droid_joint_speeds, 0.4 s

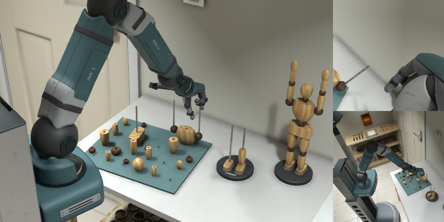R joints -10 28 119 -12 -8, 606 102 221, 15 -6 -99, 95 28 13, 25, tips 15 19 124, 16 74 126, 6 44 74. Torso joints 626. Camera -395 -1052 1194, 51 67 -54, 80 -60 0

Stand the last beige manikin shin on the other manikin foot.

[-0.26, 0.04, 0.24, -0.36, -0.49, 0.74, 0.000, 0.000, 0.000, 0.000, 0.000, 0.000, 0.000, 0.000, 0.000, 0.000]
